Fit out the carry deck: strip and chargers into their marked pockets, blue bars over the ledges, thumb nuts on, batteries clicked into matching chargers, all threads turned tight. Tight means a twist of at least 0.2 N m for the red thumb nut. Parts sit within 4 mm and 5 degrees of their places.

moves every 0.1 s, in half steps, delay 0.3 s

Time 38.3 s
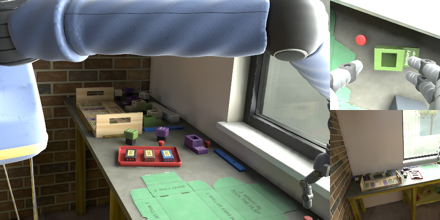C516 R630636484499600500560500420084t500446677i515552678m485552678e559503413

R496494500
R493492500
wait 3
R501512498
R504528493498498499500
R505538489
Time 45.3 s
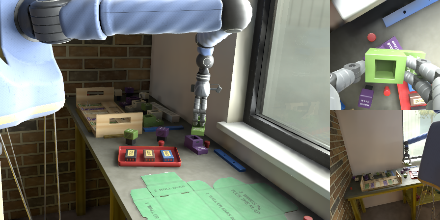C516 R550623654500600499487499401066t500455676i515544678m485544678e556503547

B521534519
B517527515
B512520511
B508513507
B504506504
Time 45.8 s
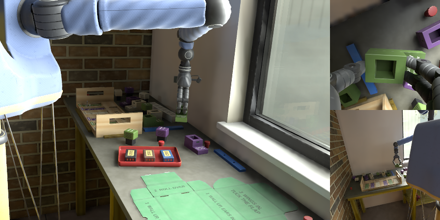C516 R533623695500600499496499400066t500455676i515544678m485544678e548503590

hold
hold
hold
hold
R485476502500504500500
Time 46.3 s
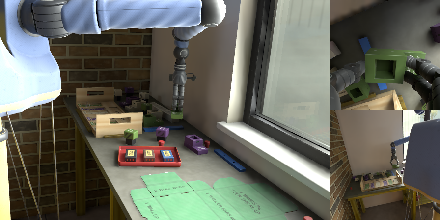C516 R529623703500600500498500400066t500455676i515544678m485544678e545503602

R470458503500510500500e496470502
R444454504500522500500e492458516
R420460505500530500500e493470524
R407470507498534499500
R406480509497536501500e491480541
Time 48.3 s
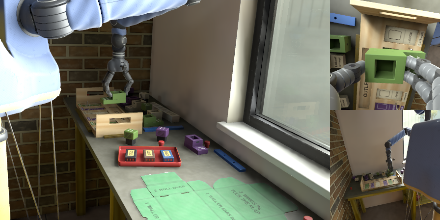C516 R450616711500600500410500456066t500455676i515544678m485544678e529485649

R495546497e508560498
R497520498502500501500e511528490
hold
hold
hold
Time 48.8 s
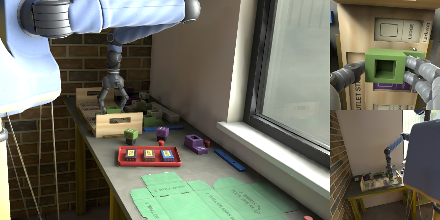C516 R446636711500600500408500462066t500455676i515544678m485544678e527504659

hold
hold
hold
R497498501
hold
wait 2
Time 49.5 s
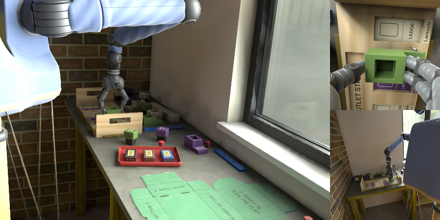C516 R446636711500600500408500462066t500455676i515544678m485544678e527504658

R489504503
R481512507
R484516507498502499500
R492514502
R498510499
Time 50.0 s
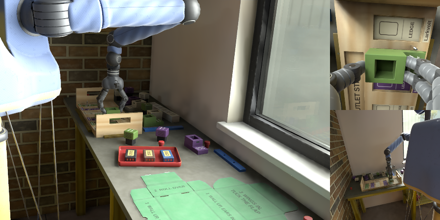C516 R445637712500600500408500462066t500455676i515544678m485544678e527505659

R499510497
R498512499
R497512501
R496510500
R497510498
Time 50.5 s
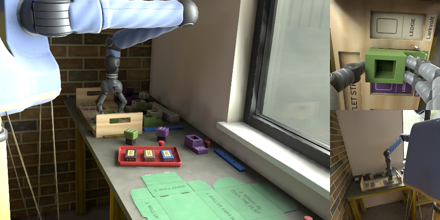C516 R444642712500600499407500463066t500455676i515544678m485544678e526509662

hold
hold
R498500499t500517497i500485497m500485497
Rt500506499i500495499m500495499
Rt500499500i500501500m500501500
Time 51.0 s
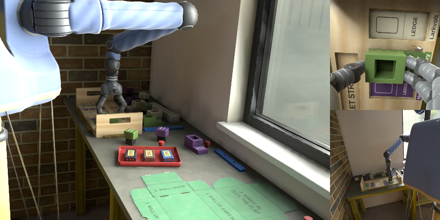C516 R444645712500600499407500463066t500455676i515544678m485544678e525511662

Rt500498500i500502500m500502500
Rt500497500i500503500m500503500
Rt500496500i500504500m500504500
Rt500493500i500506500m500506500
Rt500495500m500504500
Ri500503500
hold
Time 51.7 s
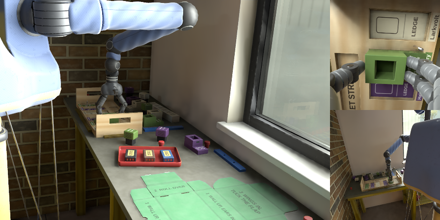C516 R444645712500600499407500463075t500451676i515548678m485548678e525512662

R496494500
R496482500
R498470499
R498468499
R497472498e501480494
R496482500
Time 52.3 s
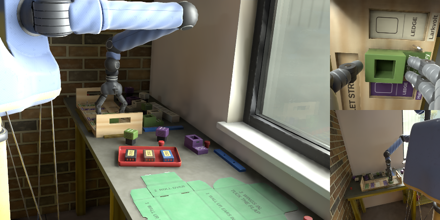C516 R443644712500600499407500463082t500447676i515552678m485551678e525511662

R497492501
hold
hold
R504480505500504500500t500504500i500496500m500496500
R514464515501510498500t500505500i500490500m500495500
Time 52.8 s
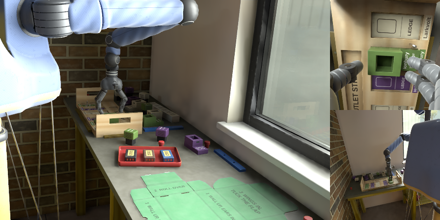C516 R444638712500600500407500463082t500447676i515552678m485551678e526506661

R529464529501520498500t500505500i500495500m500495500
R542474542500530500500t500505500i500495500m500495500
R551484547500534500500t500505500i500496500m500495500e509492482
R553492548500534500500t500505500e509496485
R552494550500536500500t500507499i500494499m500495499e506504490
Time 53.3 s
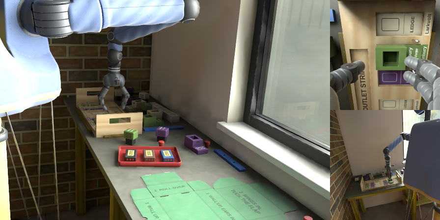C516 R447633716500600500404500471073t500451676i515545678m485547678e527503659

R552496550500536500500t500502500i500499500m500498500e504508493
R552498550501534498500e502508497
R552498550501534498500
R551498547501536498500
R551498547501536498500
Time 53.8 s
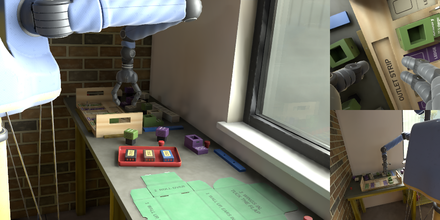C516 R463631730499600499400499504059t500459676i515540678m485541678e528502656

R553498548501534498500
R552498550501534498500e497510510
R552496550501536498500e495508511
R552496550501536498500e494512513
R553498548501534498500e493516515
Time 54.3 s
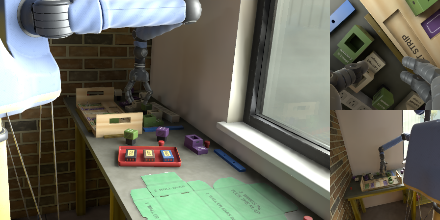C516 R478631743500600499407500537061t500458676i515541678m485541678e528505657

R553498548501534498500e488510521
R553498548501536498500
R550498549501536498500
R552498550501536498500
R551506547500534500500
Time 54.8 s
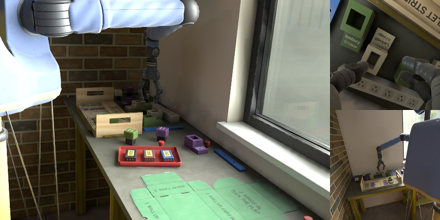C516 R494631758499600499425500566061t500458676i515541678m485541678e526507662

R548512545501532498500
R544520543501530498500e478524536
R529526529501522498500
R514528515501516498500
R504518505501526498500
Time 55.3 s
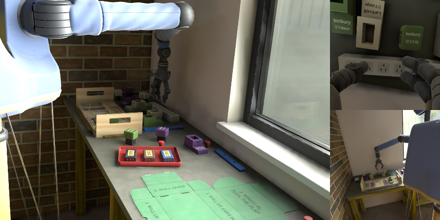C516 R509633771499600499452500587061t500458676i515541678m485541678e521512669

R500502500501546498500
R497498498501568498500
R497498498501582498500e502530501
R496498500500588500500
R496496500500590500500
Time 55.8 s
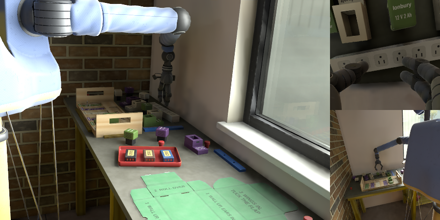C516 R514639776499600499473500596061t500458676i515541678m485541678e519518673

R497498498500590500500e499526502
R498498499500586500500
R498494499500574500500e496502507
R497496498500556500500e495482509
R496496500500532500500
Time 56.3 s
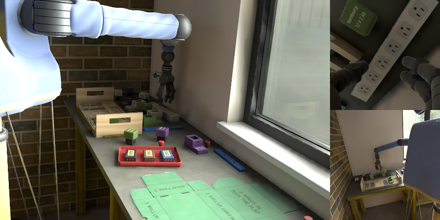C516 R513639776500600500558500581061t500458676i515541678m485541678e520525671

hold
hold
hold
R498512499
R497528498498498499500
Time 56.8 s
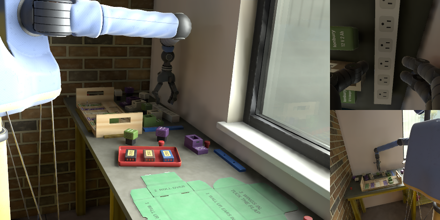C516 R513639776500600500587500549061t500458676i515541678m485541678e520523671

R496540500
R496542502e486526515
R496534500501498498500e490518513
R497520498
R498514496
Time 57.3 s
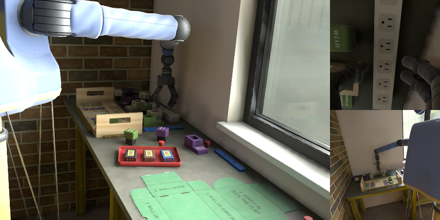C516 R513645776500600500587500550061t500458676i515541678m485541678e519527672

R497512498
R497504501
hold
R498498499
hold
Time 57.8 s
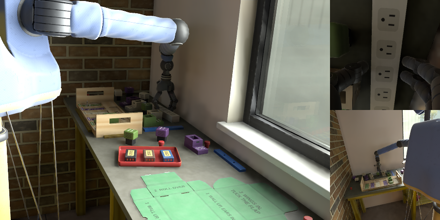C516 R513652776500600500586500550061t500458676i515541678m485541678e518530673

Rt500504500i500496500m500496500
Rt500505500i500495500m500495500
Ri500495500m500495500
Rt500505500i500495500m500495500
Rt500505500i500495500m500495500
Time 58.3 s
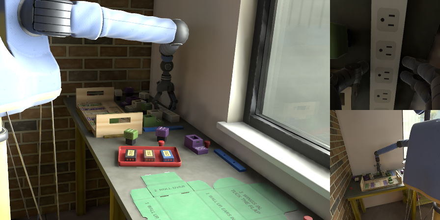C516 R513653776500600500586500550061t500458676i515541678m485541678e518530673

Rt500505500i500495500m500495500
Rt500499500i500495500m500495500
Rt500506499i500495499m500496499
Rt500517495i500487497m500488497
Rt500529490i500481494m500481494
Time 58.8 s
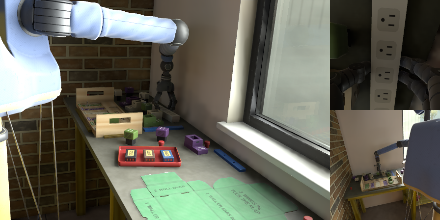C516 R513653776500600500586500550047t500463677i515533679m485533678e518530673

R497492498t500530489i500478493m500479493
R497472498t500530489i500477493m500477493
R497446501
R496418500
R490396497500498500500
R487386494500494500500
R481388493500488500500
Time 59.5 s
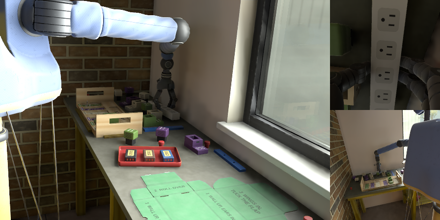C516 R513648776500600500586500550044t500466676i515532678m485532678e519528672

R468396488499480502500
R454410484497472501500e482356506
R447444480498468499500e476358513
R441462474498460499500e482398503
R447482475499460502500e494464499
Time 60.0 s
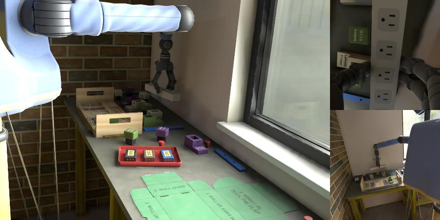C516 R510622775501600501583499556044t500466676i515532678m485532678e522513668

R460498478499462502500
R467498485499464502500
R471500487499464502500
R473496491500462500500
R476494490500462500500e495490504
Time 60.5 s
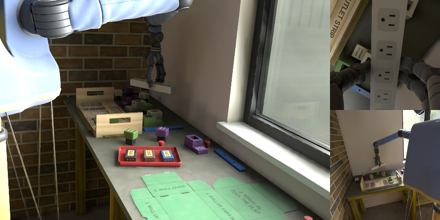C516 R496612769501600501557499582044t500466676i515532678m485532678e519492667

R479494492499464502500e495490504
R481496493499464502500e495494504
R485498493500462500500e495494504
R487496494500462500500e496494502
R486494496502464501500e499500502
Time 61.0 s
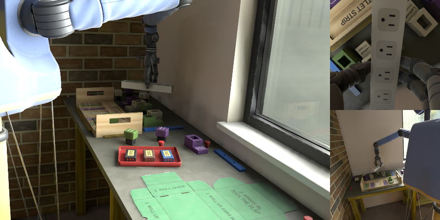C516 R490613766500600500524500597044t500466676i515532678m485532678e519489668

R487494494502464501500e502508501
R489494495500462500500
R489496495500462500500
R489496495500464500500
R487496494500464500500
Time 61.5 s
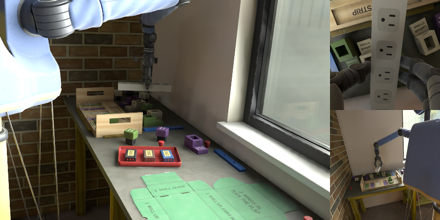C516 R487613765500600500488500599044t500466676i515532678m485532678e518487667

R487496494500462500500
R487496494500462500500e490488508
R489494495500464500500
R489494495500464500500
R487496494500464500500
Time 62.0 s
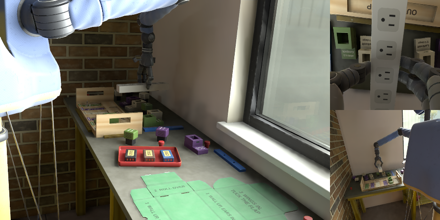C516 R485613764500600500453500588044t500466676i515532678m485532678e517485668

R486496496500462500500
R487496494500462500500
R489496495500464500500e491488506
R489496495500464500500
R489494495500462500500
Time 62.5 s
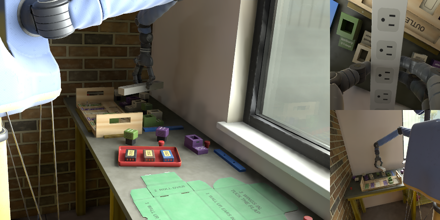C516 R482613763500600500425500566044t500466676i515532678m485532678e516481669

R487494494500462500500
R487496494500464500500
R487496494500464500500
R489496495500464500500e491490506
R488494497500462500500e495496504
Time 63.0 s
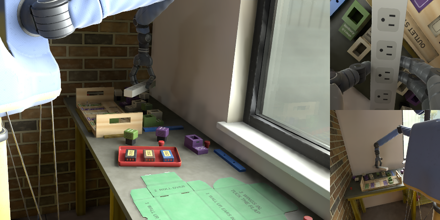C516 R480613761500600500406500535044t500466676i515532678m485532678e514477669

R486494496500462500500e507518500
R487496494500464500500e507518500
R490496494500464500500
R489496495500462500500
R486496496500462500500
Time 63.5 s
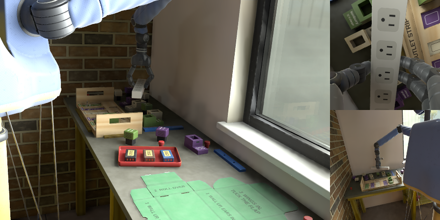C516 R477613761499600500400499503044t500466676i515532678m485532678e513476670

R487496494500464500500
R489494495501464498500
R489494495501462498500e503512502
R489496495500462500500e507518500
R490498494500464500500e501508503
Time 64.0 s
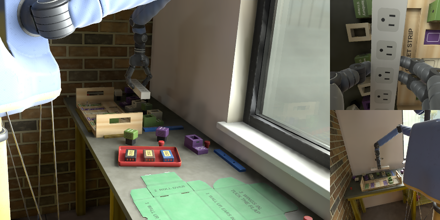C516 R474614759499600500407499464044t500466676i515532678m485532678e512475670

R487496494500464500500e494498506
R486494496500464500500e490492508
R486494496500464500500
R489494495500462500500
R490498494500462500500t500529490i500476492e500506504
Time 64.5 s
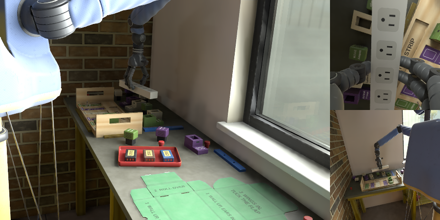C516 R472614758499600500423500436044t500466676i515532678m485532678e512475670

R489496495500464500500e500508504
R487496494501464498500
R487496494501462498500e497504505
R487496494500462500500e509524501
R489496495500464500500e509522501
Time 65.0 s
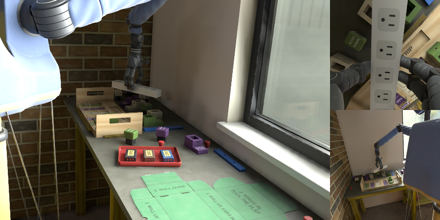C516 R469614757499600500454499411044t500466676i515532678m485532678e511473671

R489496495500464500500e497502505
R488494497500462500500
R486494496500462500500
R487494494501464498500
R488496493501464498500
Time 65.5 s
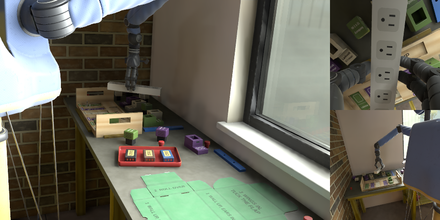C516 R467614756499600500488500401044t500466676i515532678m485532678e511474671

R487498494500464500500
R489496495500462500500e509522501
R489494495500462500500e509522501
R490498494500464500500
R486496496501464498500
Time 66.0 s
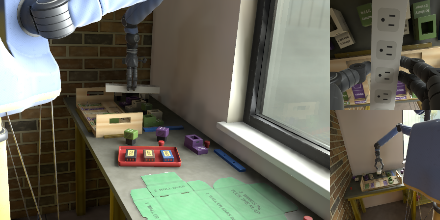C516 R464614755500600500524500403044t500466676i515532678m485532678e509471672

R486494496501462498500
R487494494500462500500
R489496495500464500500
R489496495500464500500e498502503
R489496495500464500500e510522499
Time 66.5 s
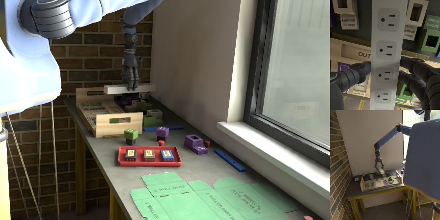C516 R462614754500600500558500418044t500466676i515532678m485532678e509472673

R489496495500464500500e510520499
R490496494501466498500
R490496497501478498500
hold
hold
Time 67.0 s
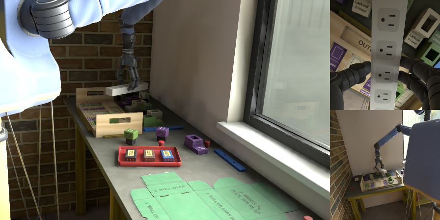C516 R459615753500600499583500444044t500466676i515532678m485532678e509473673

hold
R495496497500484500500
R489496495500468500500
R486494496500462500500
R486494496502462501500
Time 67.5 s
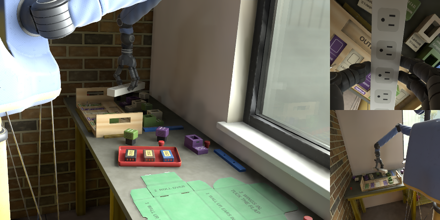C516 R458615752500600499588499452044t500466676i515532678m485532678e509472674

R489496495502464501500
R490496494501464498500e501508503
R489496495501462498500e509520501
R489498495500462500500e507514500
R489500495500464500500
